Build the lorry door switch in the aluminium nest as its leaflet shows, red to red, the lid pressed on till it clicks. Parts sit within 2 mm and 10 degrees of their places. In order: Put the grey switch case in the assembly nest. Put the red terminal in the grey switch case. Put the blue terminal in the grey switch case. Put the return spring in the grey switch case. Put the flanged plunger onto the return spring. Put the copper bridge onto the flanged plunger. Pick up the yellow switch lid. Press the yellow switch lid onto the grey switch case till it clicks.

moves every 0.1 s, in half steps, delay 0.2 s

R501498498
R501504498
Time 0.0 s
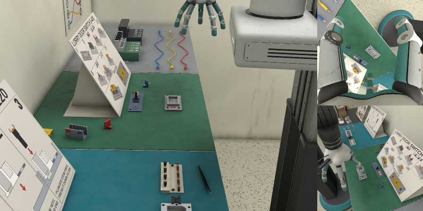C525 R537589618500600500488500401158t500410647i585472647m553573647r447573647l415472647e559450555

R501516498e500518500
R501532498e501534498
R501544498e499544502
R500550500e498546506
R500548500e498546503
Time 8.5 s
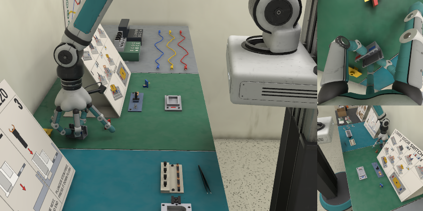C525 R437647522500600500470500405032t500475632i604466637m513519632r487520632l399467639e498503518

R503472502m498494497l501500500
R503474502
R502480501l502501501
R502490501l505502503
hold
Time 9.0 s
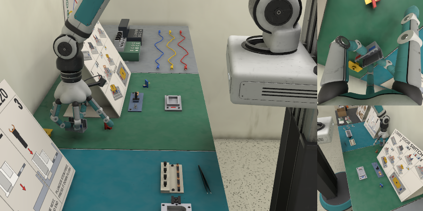C525 R437641522500600500470500405032t500475632i600467640m513519632r487520632l401468640e500499518

Rm499494497r501494497l505501503
hold
R506490499500504500500
R512478493500514500500
R523470486500530500500
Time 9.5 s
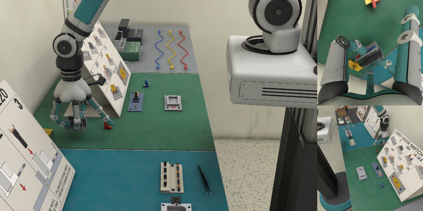C525 R437641522500600500469500405031t500475632i600467640m513519632r487519632l407469644e501498518

R540472478498550499500
R554478480498568496500
R567486489499582494500
R575494506500588496500
R576498523502590494500
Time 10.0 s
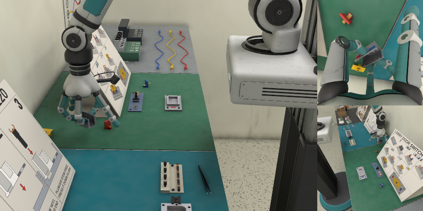C525 R447634518502600499432501427031t500475632i600467640m513519632r487519632l407469644e506491516

R570498536502592494500
R563498546502592494500
R559498552502590494500
R557498556503590495500
R556498558504590493500
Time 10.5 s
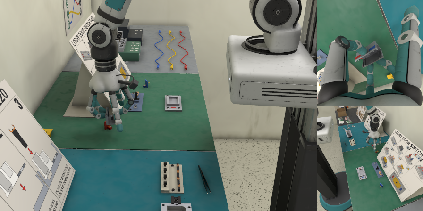C525 R465634526505600497400505503032t500475632i600467640m513519633r487519632l407469644e513484519

R554498561504590493500
R551500561506588494500t500505498m500493497r500493497
R548500562507588493500
R548498562507590493500
R550498563507590493500
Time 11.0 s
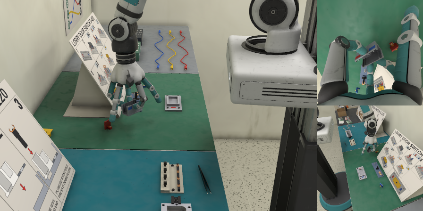C525 R479634541508600496436508577032t500475633i600467640m513519633r486519632l407469644e519481529

R547498564507590493500
R547500564510590492500
R547500564510590492500
R548498562510588492500
R548498562510588492500
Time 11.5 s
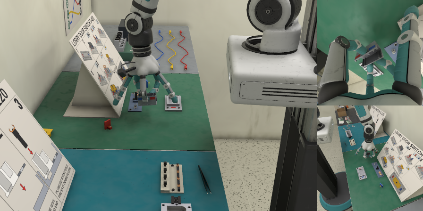C525 R492634559511599495516504599031t500474633i600467640m513518633r486519632l407469644e524481539

R549498560510590492500
R549500560511590490500
R552502560511588490500
R551508554511584490500
R546514547511576490500
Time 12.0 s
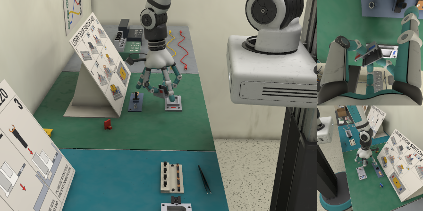C525 R505634575513599493584493554032t500474633i600467640m513518633r486519632l407469644e530481549

R538522534509558494500
R525528521508538495500
R514524511505520496500t500506496m501494497r499494497
hold
hold
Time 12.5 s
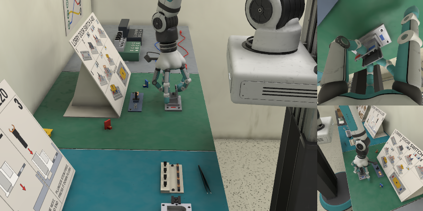C525 R514640585515599492599485501032t500474633i600467640m513518633r486519632l407469644e533485558

hold
hold
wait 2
R502498497
hold
hold
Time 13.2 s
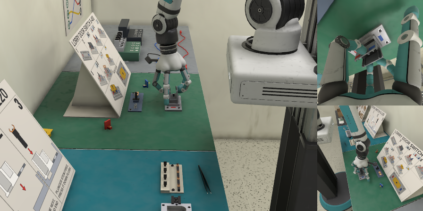C525 R515641585516599493599484500032t500474633i600467640m514518632r486518632l407469644e532486559

hold
R499502497499502502500
R498506496
R499508497
R501506498
R500504500
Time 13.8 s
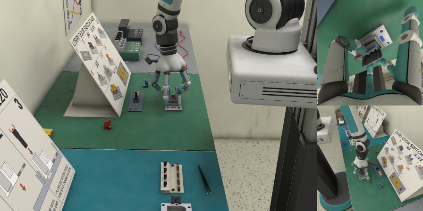C525 R514642585515599492599485499032t500474632i600467640m514518632r486518632l407469644e532486559

R499502502
hold
R503502499502502501500
R504506498505502508500
R505510496506500513500
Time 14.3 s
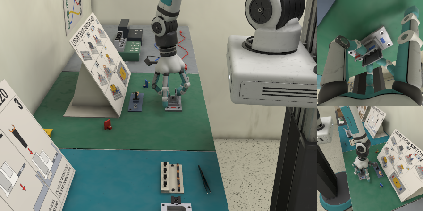C525 R514643585515599492599485499032t500474633i600467640m514518632r486518632l407469644e531488560

R505508496507500514500
R504506498508500513500
R504506498506500509500
R504504498503500507500
hold
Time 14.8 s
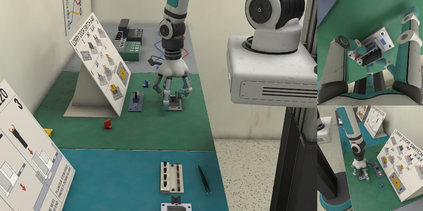C525 R514646584505600498600495498032t500474632i600467640m514518632r486519632l407469644e533487560

R503502499
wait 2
R501502498t500503499m501497499r500497499
Rt500501500m500499500r501500500
Rt500499500m500501500r500501500
Rt500499500m501501500r499501500
Rt500499500
Rt500498500m502501500r498501500
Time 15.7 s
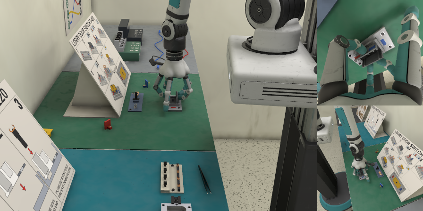C525 R514646584502600499600498498033t500473632i600467640m514519632r486519632l407469644e533487561

Rt500496500m502503500r497503500
hold
Rt500499500i505498496m502503500r498503500l492497495
Rt500501500i506498495m502503500l488496492
R503494499i506498495r500502500l485496489
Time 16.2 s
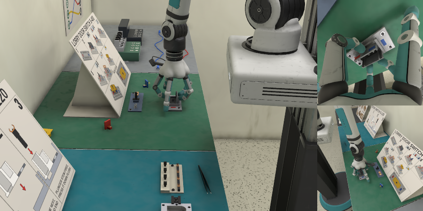C525 R515646584503600499600497498041t500469632i600467640m516522632r483522632l407469644e533487561

R503488499i508498494l490497492
R501480498i507498494l492498493
R501474498l495498496
R498474496500496500500t500504500i502499497m498498500r502497500l496499497
R493480488500486500500t500508500m496495500r504495500
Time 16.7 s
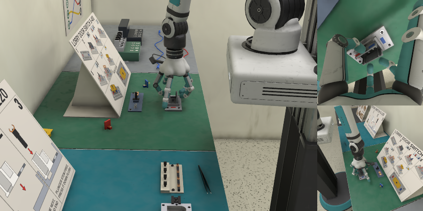C525 R515643584503600499600497498044t500470632i610464631m518524632r483524632l390464632e534485560

R486486474500472500500t500505500m494492500r505492500
R476490456500452500500t500504500m497496500r502496500
R464494441502436501500t500504500m497496500r503496500
R456496431502424501500m498497500
R454498427500418500500t500500499i504499496m499499500r501499500
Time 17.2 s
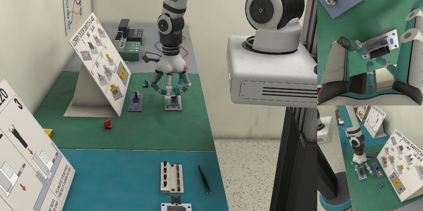C525 R510639577503600500597497525029t500477632i609465633m513518632r487518632l387464629e534481554

R449500429499416502500t500502498i503499498m498497498r502497498l502500502
R447500430500416500500t500499500i504499496m499500500r500499500l500499500
R446498432500416500500t500502499i503499497m499499499r501498499l501500500
R443498434498416499500t500504498i497501502m498498498r502498498l503501503
R439500439499416497500t500505497i494502505m497496497r503497497l506502505
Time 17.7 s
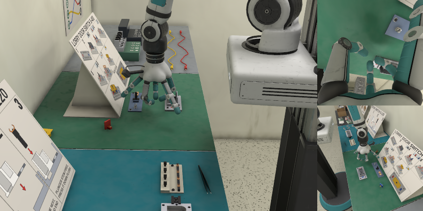C525 R496639558502600503551496586022t500480631i611464631m511515632r489515632l388463630e525480541

R434500443501416498500t500504498i494502505r502497498l506502505
R431498448501416498500t500498503i505499496m502502502r498502502l495499495
R429498454501416498500l493498494
R425498461501416498500t500497503m502503503r498503503
R425498473502422497500i502499498
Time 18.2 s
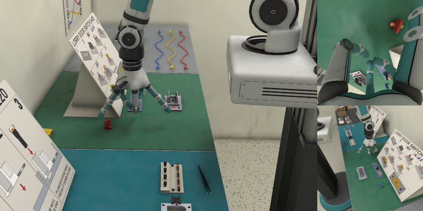C525 R478639543502600506474495596017t500483631i609465632m510513630r490513631l392465633e517483529

R430500483502430497500
R443502492501444498500
R463504498501464498500
R483502501501480498500
hold
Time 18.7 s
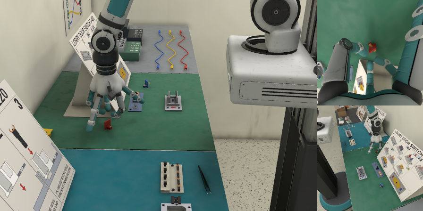C525 R460640537500600508422495562021t500481633i613463629m511515633r489515633l387463629e510488523

R501498503
hold
hold
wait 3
R503498502
hold
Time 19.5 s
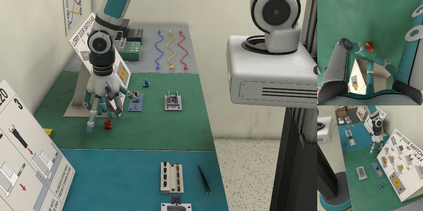C525 R459640537500600509419495558021t500481633i613463629m511515633r489515633l387463629e509489523

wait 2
R502510501t500501500r500499500
R503520502500498500500t500503499i497501503m499498499r502498499l502501501
R503526502t500501500i499500500m499499500r501499500l501500500
R504526500t500501499m499499499r501499499
R503522499t500500501i501499499m500499500r500500501l498499499
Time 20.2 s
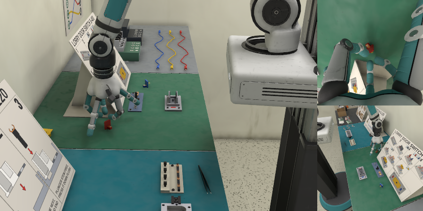C525 R459643538500600509418495557019t500483632i612464630m511515632r490514632l389464631e508491524

R502514501i502499498
R502506501i504499496
Ri502500498
hold
Rt500502500m499499501r501498500
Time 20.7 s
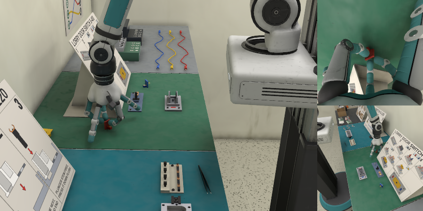C525 R459648537500600509418495557018t500483633i612464630m510514632r490514633l387463629e505494524

Rt500505500m497497501r503495500
Rt500505499m497496500r503495499
Rt500505499m497496499r504495499
Rt500505500m497495500r504495500
Rt500505500m497496500r503496500
R502498501t500501500m499500499r501499499
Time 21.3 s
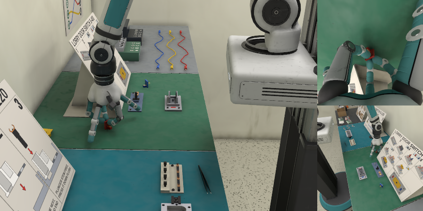C525 R459648537500600509418495557008t500489632i613464629m508510633r493509633l387463629e505494524

Rt500502497i498500501m498499497r502498496l502501501
R502498501t500503496i494502505m497497496r503497495l505502505
R502492501i494502505r503497497l506502505
R502486501t500503498i494502505l506502505
R502478501i494502505l506502505
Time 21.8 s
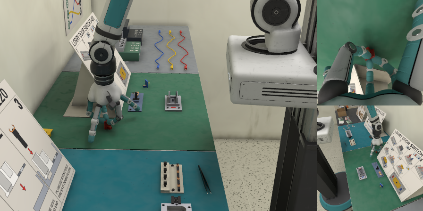C525 R459647537500600509418495557004t500491632i610464631m507509633r494508633l389464631e505494524

R502474501i494502504l506502505
R502474501i494502504l506502504
R502476501i494502504l504501503
R502484501
Ri495502503l503501502
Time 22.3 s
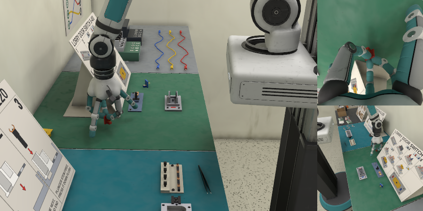C525 R459642537500600509418495557004t500491632i601467638m507509633r494508633l399467639e508491524

R502498501i495501503l501500500
hold
R503498502499498502500l501500500
R512492508498488499500l503501502
R522488517498476499500l504502502
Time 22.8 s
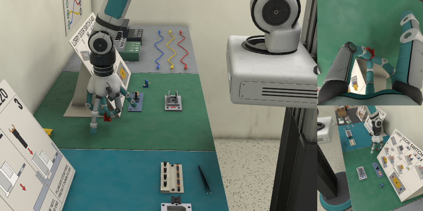C525 R459640537500600509418495557004t500491632i594469643m507509633r494508633l402468640e509489523

R540488531497456498500
R557492541494438494500
R562496547494430494500l501500501
R564500549494428494500
R564498549495428497500
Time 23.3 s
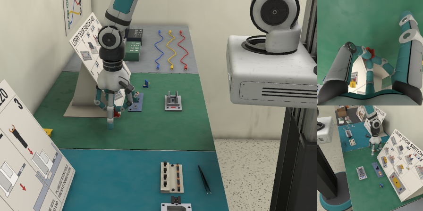C525 R467638543500600506404498529004t500491632i593469643m507509633r494508633l406470642e513486528

R562498547495428497500
R563498546495428497500
R563496546495428497500
R562494547494428498500
R561494546494428498500
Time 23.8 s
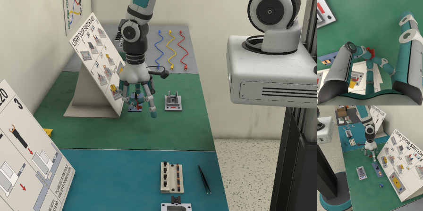C525 R483638556501600501407501463004t500491632i593469643m507509633r494508633l406469643e520483537

R562494545494428498500
R562494545493428500500
R563494546494428501500
R565496547493428503500
R560496544493432503500
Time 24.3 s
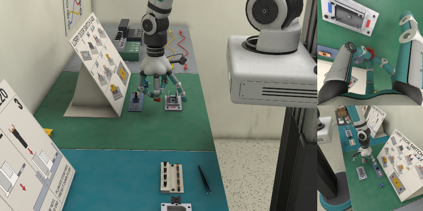C525 R500637568503600496450498414004t500491632i593469643m507509633r494508633l406469643e529481547

R543496533494448501500
R527496520497468501500
R513498509500484500500
R504498500
hold
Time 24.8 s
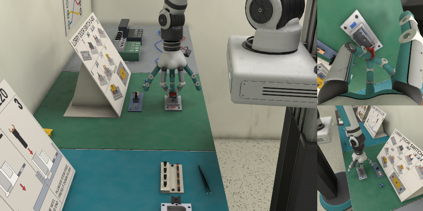C525 R513636578503600492499492400004t500491632i593469643m507509633r494508633l406469643e537480554

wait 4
R501498498
hold
hold
hold
R500500500500498500500
